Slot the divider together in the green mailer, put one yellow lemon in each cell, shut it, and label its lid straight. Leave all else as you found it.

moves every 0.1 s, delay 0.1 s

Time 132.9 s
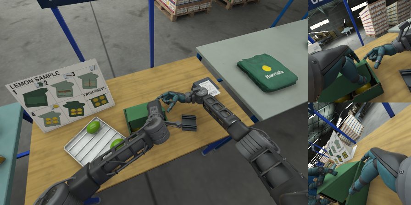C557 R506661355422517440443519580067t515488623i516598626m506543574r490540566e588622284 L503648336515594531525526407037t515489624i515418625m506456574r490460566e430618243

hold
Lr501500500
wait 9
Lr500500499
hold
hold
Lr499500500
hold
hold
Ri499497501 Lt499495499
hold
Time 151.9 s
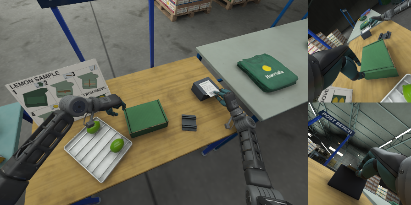C557 R587660373460541582482409537000t515539624i517551625m506544573r490540564e591643243 L455644334513599511424517438014t515474625i515433625m506456574r490460566e396601233

Rt501513495m500500497r500500497
Ri502486494m500500497r500500497
Rm500500497r500500497
R499500499m500500497r500500497
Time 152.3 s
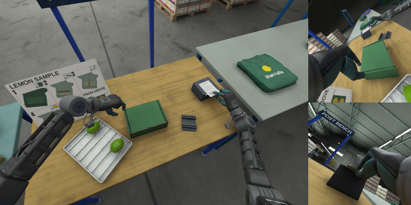C557 R587660373460541582482409537000t515539624i517551625m506544569r490540561e591643243 L455644334513599511424517438014t515474625i515433625m506456574r490460566e396601233

R500494500
R500487500t502512496m500500497r500501497
R500477499
R500468498m500500497
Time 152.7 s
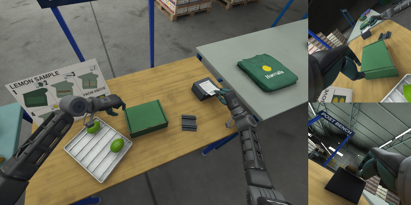C557 R587654373460541582482409537000t515540623i517550625m506544565r490541557e593643242 L455644334513599511424517438014t515474625i515433625m506456574r490460566e396601233

R497458499m500501498r500501499e517495490
R491453498e521493489
R476462492499500500500
R461478486497501499500m500501499r500501499
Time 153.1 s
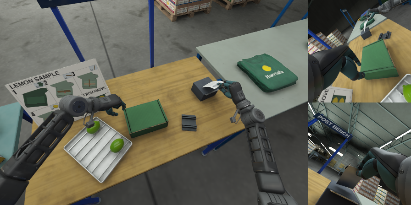C557 R582636371461542582481409538000t515540623i517550625m506545563r490542556e600641236 L455644334514598511424517438014t515474625i515433625m506456574r490460566e396602232

R451491482496501499500
R448498482497501499500e507498483
R448501482497502499500e510495488
R449502482496502498500
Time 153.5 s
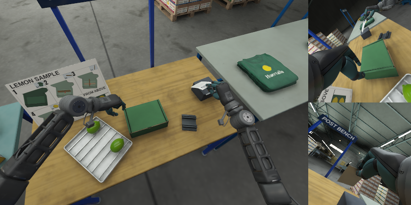C557 R561634364464547581481412543000t515540623i517550625m506545563r490543555e604639229 L455644334513599511424517438014t515474625i515433625m506456574r490460566e396601233

R449502482496501498500
R450502482496501498500
R450502482496502498500
R451502482496502498500e511490525
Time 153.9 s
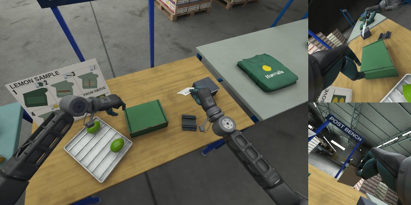C557 R542634357466552579480414548000t515540623i517550625m506545563r490543555e612634232 L455644334513599511424517438014t515474625i515433625m506456574r490460566e396601233

R450502482496502498500e496500522
R449503482496502498500e486507520
R449502483496501498500e478512517
R450501483496501498500e471515514
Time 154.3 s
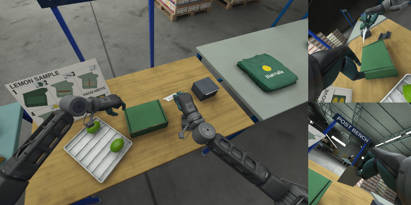C557 R520635349470557577480418553000t515540623i517550625m506545563r490543555e612633241 L455644334513599511424517438014t515474625i515433625m506456574r490460566e396601233

R449501482496502498500e465516511
R449501482496502498500e460517508
R451501483496501498500e459516506
R456501485497501499500
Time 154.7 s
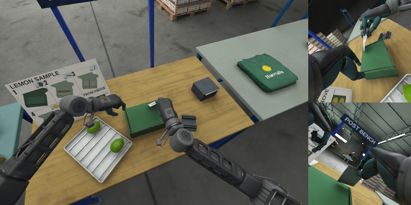C557 R495635340474563573479422559000t515540623i517550625m506545563r490543555e592642247 L455644334513599511424517438014t515474625i515433625m506456574r490460566e396601233

R468500489498501499500
R480500493
R491500497499500500500
R498500499
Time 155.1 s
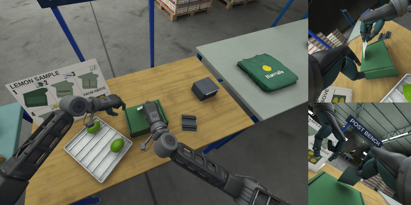C557 R485635337475564572479424561000t515540623i517550625m506545563r490543555e583644248 L455644334513599511424517438014t515474625i515433625m506456574r490460566e396601233

hold
hold
R499500501499503504500
R499500501498506507500
R498503501497507508500
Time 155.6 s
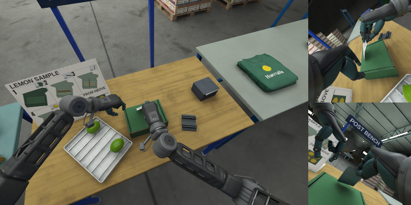C557 R485635337475564572484424562000t515540623i517550625m506545563r490543555e580645246 L455644334514598511424517438014t515474625i515433625m506456574r490460566e396601233

R499507500497506508500
R501512497498504505500
R503516492 L502500501
R504518488 L507501503500501501500
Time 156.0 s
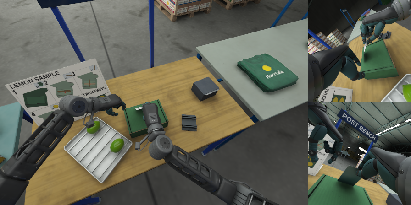C557 R485639336475565572495425566000t515540623i517550625m506545563r490543555e578647241 L455644334513599511424517438014t515474625i515433625m506456574r490460566e396601233

R504517487499500500500 L515503507499503502500
R504517488498500499500 L526505514498505504500
R504517491496500498500 L536506519497507506500
R504517494493500498500 L542506521496508507500
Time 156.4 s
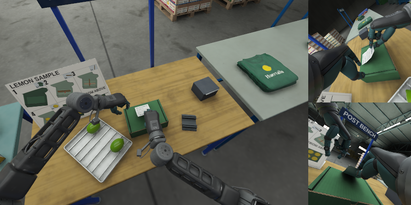C557 R486647331475567570494427568000t515540623i517550625m506545563r490543555e580647237 L463646338510599508420513442014t515474625i515433625m506456574r490460566e406600242

R503515496492500497500 L542508521496507507500e546487535
R501512497492500497500 L536512518497506506500e544489528
R500509498493500497500 L528516512498505505500e538494519
R500505499 L517519504
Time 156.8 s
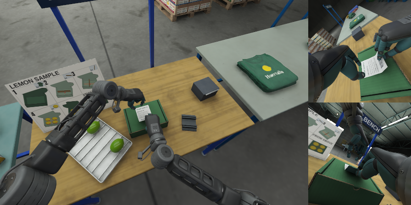C557 R487653329478575562492435575000t515540623i517550625m506545563r490543555e580647236 L479650346501600502413502450014t515474625i515433625m506456574r490460566e424596254

R500502499498500500500 L507520498500501501500
R500500499499500500500 L500517497
L500510499
L501504500
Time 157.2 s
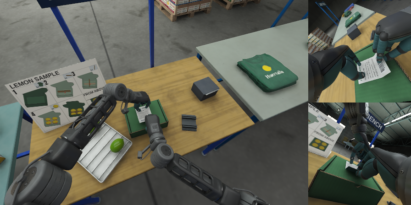C557 R487654329479577560491437577000t515540624i517550625m506545563r490543555e580647237 L482657346499600501413500451014t515474625i515433625m506456574r490460566e427598254

hold
Lt500499500
hold
Rt502509497i502490496 Lt501502500i500496501
R500499500t501503499i501497499 L499503499i500496500
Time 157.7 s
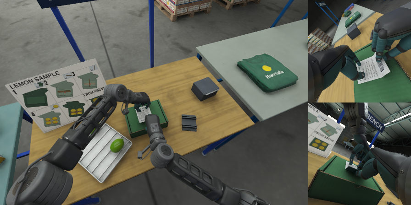C557 R487654329479577560491437577000t515540624i517550625m506545563r490543555e580647237 L482658346499600501413500451014t515474625i515433625m506456574r490460566e427599254

R500498500t500499500i500501500 L499504499i500496500
R501497498t500497500i499503500 Li499495500
R502497495t500495500i499505500 L500504499t500502500
R503497490t500492500i498510500m500499505r500498505 Lt499503500
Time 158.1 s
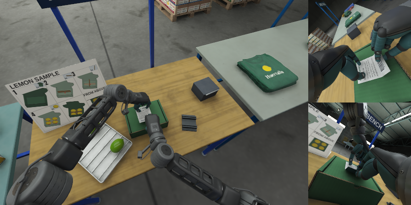C557 R488653329479577560491437577000t515536624i517552625m506545563r490543555e580647237 L482658346499600501413500452016t516475624i515430625m506456574r490460566e427599254

R504498484t500492499i499509500m500499504r500499505
R506500480t500492500m500500505r500500506
R507500478t500498500m500497505r500499506 Lt499497499i500501500
R509500475t500503500m500498505e511498480 Lt499491499i501508499m500500497r500500497
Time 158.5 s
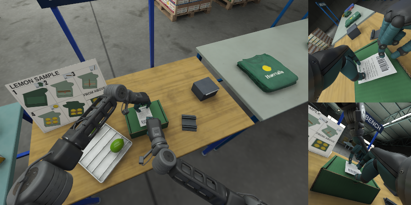C557 R490652322479577560491437577011t515527624i516562625m506544569r490541563e584646232 L482658346500600501413500452018t516476624i515430625m506456574r490460566e427599254

R512499475t500504500m500500505r500499503 Lt500485497i502514497
R524493486 Lt501486497i502515497m500500497r500500497
R536486501m500501502r500500501 Lt501495499i501507499m500500497r500500497
R543481512 L502497499t500512503i499488503m500500502r500500503
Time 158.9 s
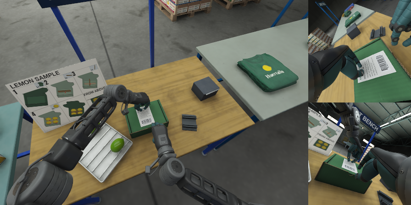C557 R500649316479577560491437577007t515531624i516562625m507544574r490540566e594643226 L482659346499600501413500451000t516464622i517444622m506456570r490460562e428599254

R546480516 L504492496t499516503i498486503
R546480516e539480506 L505492487t499512502
R544479516e538477504 L506497480t499503500m500500502
R541481514e536475505 L505505483t500499500
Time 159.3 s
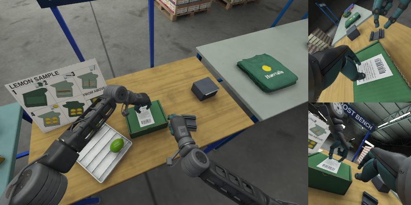C557 R520641323479577560491437577007t515531624i516562625m507544574r490540566e611635229 L484656341499600501413500451019t515478625i515430625m506457574r490460566e422600251

R538483513500500500500e533474504 L503508491
R529487510 L502504497
R517491506 L501500497
R507496503 L501496492
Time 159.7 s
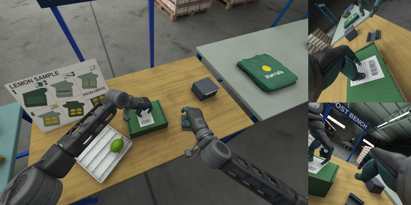C557 R532635327478577560491437577007t515531624i516562625m507544574r490540566e622626230 L485658338499600501413500451018t515476625i515430625m506457574r490460566e420601250

R502499501 L503494487
L506496482
L507501480
L505506486
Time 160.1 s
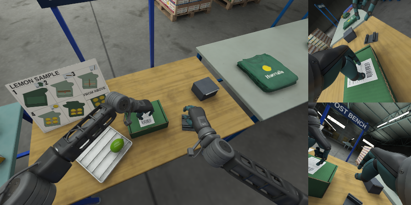C557 R533635327478577560491437577007t515531624i516562625m507544574r490540566e623625231 L487656332499600501413500451018t515476625i515430625m506457574r490460566e417602248

L503508493
L501503498
L500496499
L499486499e495491502
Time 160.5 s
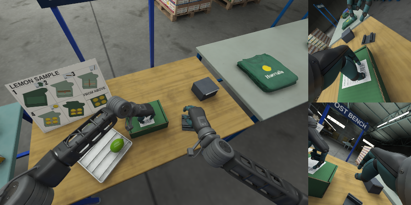C557 R533635327479577560491437577007t515531624i516562625m507544574r490540566e623625230 L488658329499600501413500451018t515476625i515430625m506457574r490460566e415603246

L495476499
L480473495
L464476490
L453478487
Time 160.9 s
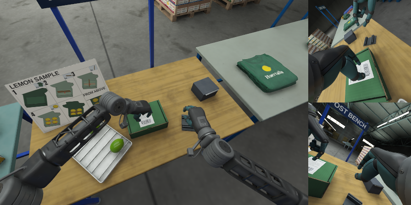C557 R533635327479577560491437577007t515531624i516562625m507544574r490540566e623625230 L480648327499600501413500451018t515476625i515430625m506457574r490460566e406599243

L451479486
L454481486e469490477
L458483488e474490479
L468487491e482493484
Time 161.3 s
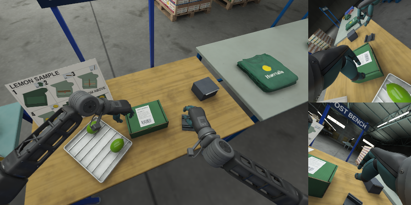C557 R533635327478577560491437577007t515531624i516562625m507544574r490540566e623625231 L460639321499600502413500451018t515476625i515430625m506457574r490460566e393595234

L480491494e489494490
L491496498e495498495
L497499500e499500499
hold
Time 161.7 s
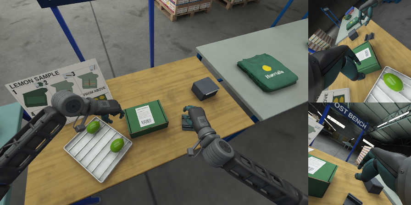C557 R533635327479577560491437577007t515531624i516562625m507544574r490540566e623625231 L454637319499600501413500451018t515476625i515430625m506457574r490460566e390593231

hold
hold
hold
hold
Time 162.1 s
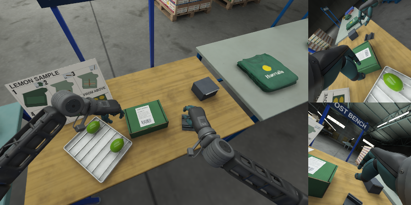C557 R533635327479577560491437577007t515531624i516562625m507544574r490540566e623625231 L454637319499600501413500451018t515476625i515430625m506457574r490460566e390594231

hold
hold
hold
hold
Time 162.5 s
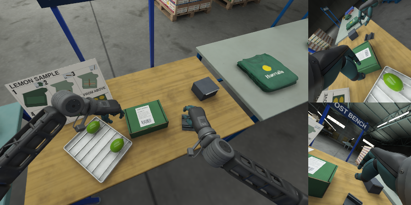C557 R533635327479577560491437577007t515531624i516562625m507544574r490540566e623625231 L454637319499600501413500451018t515476625i515430625m506457574r490460566e390594231

done
